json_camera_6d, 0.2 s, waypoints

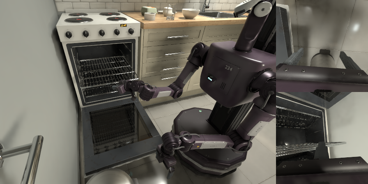R -165 -32 961, -79 2 62, -53 49 -69, 0. L 136 404 758, -6 84 54, 38 52 -77, 110. Camera 1091, 3 -81 -59
{"right": {"position": [-0.165, -0.032, 0.961], "rotation": [0.318, 0.872, 0.373, -0.527, 0.489, -0.695], "gripper": 0.000}, "left": {"position": [0.136, 0.404, 0.758], "rotation": [0.925, -0.159, 0.345, 0.375, 0.521, -0.767], "gripper": 0.110}}

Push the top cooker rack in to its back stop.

{"right": {"position": [-0.166, -0.044, 0.957], "rotation": [0.314, 0.872, 0.376, -0.530, 0.489, -0.693], "gripper": 0.000}, "left": {"position": [0.136, 0.404, 0.759], "rotation": [0.925, -0.159, 0.345, 0.375, 0.521, -0.767], "gripper": 0.110}}
